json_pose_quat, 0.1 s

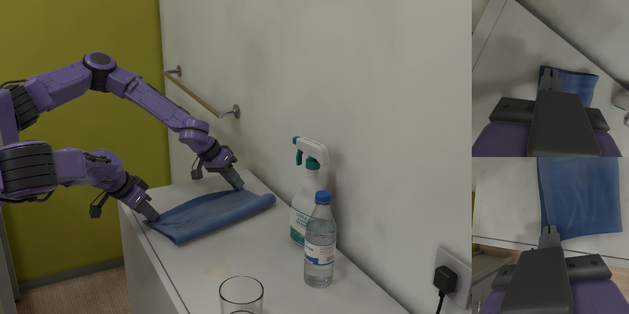R 391 275 30, 35 46 -82, 79 -61 0, 2. L 576 494 28, 53 23 -82, 75 -58 32, 3. Camera 851 -868 725, -18 90 -40, 98 20 -1
{"right": {"position": [0.391, 0.275, 0.030], "rotation": [0.134, -0.856, -0.420, -0.271], "gripper": 0.002}, "left": {"position": [0.576, 0.494, 0.028], "rotation": [0.029, 0.836, 0.458, 0.300], "gripper": 0.003}}

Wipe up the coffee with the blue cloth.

{"right": {"position": [0.388, 0.275, 0.030], "rotation": [0.134, -0.856, -0.421, -0.271], "gripper": 0.000}, "left": {"position": [0.575, 0.493, 0.028], "rotation": [0.030, 0.836, 0.459, 0.300], "gripper": 0.000}}
